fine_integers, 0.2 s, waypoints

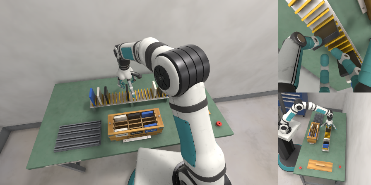R 548 343 212, 0 0 -100, -27 96 0, 28, tips 0 -22 147, 113 -36 129, 13 18 147, -13 18 146, -112 -37 129. Base. Camera 17 198 826, 61 7 -79, 12 -99 0
54844,34288,21246,-4266,31113,16,2778,0,-2193,14667,11266,-3617,12920,1285,1781,14680,-1284,1759,14628,-11232,-3650,12922,0,0,0

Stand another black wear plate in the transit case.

54727,34251,19663,-4267,31124,8,2778,0,-2203,14667,11287,-3618,12901,1244,1776,14683,-1241,1754,14631,-11184,-3654,12985,-15,16,0
